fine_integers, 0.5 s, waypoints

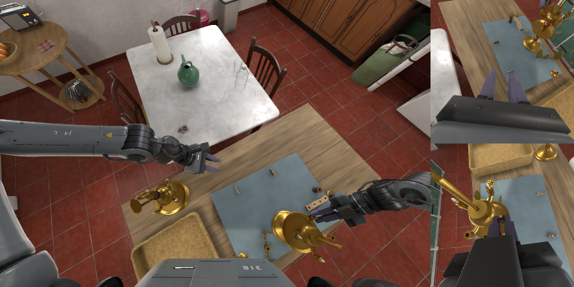R 157 -378 258, -33 63 -70, 88 47 0, 14. L 340 -2 303, -6 -70 -71, -100 9 -1, 29. Base. Head 0 69. Camera 216 0 853, 36 0 -93, 0 -100 0
15708,-37774,25842,-12426,-20666,-5196,1359,34026,-211,30264,16730,-18305,6952,2860,0,0,0,-9,11990

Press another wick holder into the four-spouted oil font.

15547,-37494,24538,-12451,-20698,-5193,0,34014,-208,30267,16731,-18305,6951,2860,-1,-1,-3,12,11975
